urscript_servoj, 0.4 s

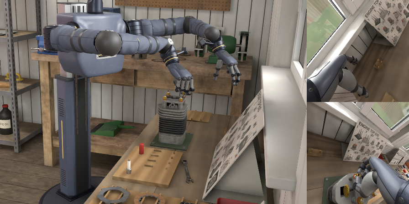R joints 94 7 -97 99 54 -92 102, 523 57 181, 4 -2 -100, 99 -15 4, 2, tips 18 34 106, 19 58 108, 7 45 63, -10 43 56, -22 42 51. L joints 104 70 -104 109 70 -59 44, 555 331 208, -1 0 -100, -100 4 1, 94, tips 15 8 124, 24 -101 125, 6 -101 125, -10 -41 66, -21 -39 60. Torso joints 641. Base. Camera 1395 -1182 608, -61 74 -29, 76 65 4
servoj([1.6381, 0.1237, -1.6877, 1.7313, 0.9490, -1.6065, 1.7790]) # right
rq_move(249) # right
set_thumb([0.018, 0.034, 0.106]) # right
set_index([0.019, 0.058, 0.108]) # right
set_middle([0.007, 0.045, 0.063]) # right
set_ring([-0.010, 0.043, 0.056]) # right
set_little([-0.022, 0.042, 0.051]) # right
servoj([1.8206, 1.2229, -1.8206, 1.9094, 1.2235, -1.0298, 0.7624]) # left
rq_move(6) # left
set_thumb([0.015, 0.008, 0.124]) # left
set_index([0.024, -0.101, 0.125]) # left
set_middle([0.006, -0.101, 0.125]) # left
set_ring([-0.010, -0.041, 0.066]) # left
set_little([-0.021, -0.039, 0.060]) # left
set_torso([0.641])
set_base([0.000, 0.000, 0.0000])

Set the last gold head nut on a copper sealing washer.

servoj([1.6303, 0.1225, -1.6924, 1.7288, 0.9414, -1.6021, 1.7817]) # right
rq_move(241) # right
set_thumb([0.018, 0.031, 0.106]) # right
set_index([0.019, 0.060, 0.108]) # right
set_thumb([0.015, 0.007, 0.124]) # left
set_little([-0.021, -0.039, 0.059]) # left
set_base([0.000, 0.000, -0.0001])
